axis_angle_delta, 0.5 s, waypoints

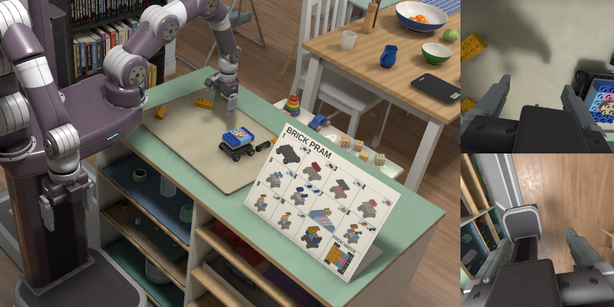R 348 -219 267, 0 0 -100, 0 -100 0, 94. L 67 600 104, 0 0 -100, 98 -20 0, 87. Base. Camera 1258 -731 1283, -51 60 -61, 70 70 11

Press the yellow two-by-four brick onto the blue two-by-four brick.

right position: 0.0 0.0 0.0; rotation: -0.86 -0.51 0.01 0.1
left position: -12.8 4.6 -3.8; rotation: 0.01 0.00 1.00 36.1
base: 0.0 0.0 0.0
